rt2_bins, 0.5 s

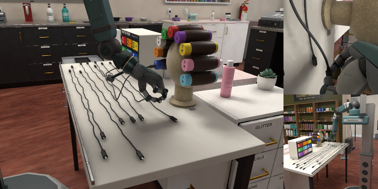R 568 -399 71, 9 -73 -67, 98 17 -6, 2, tips 18 34 107, 18 57 108, 7 45 63. Camera 254 -1036 370, 34 87 -36, 93 -36 2

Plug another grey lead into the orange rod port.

0 124 158 179 106 174 174 254 129 136 121 130 120 121 128 128 128
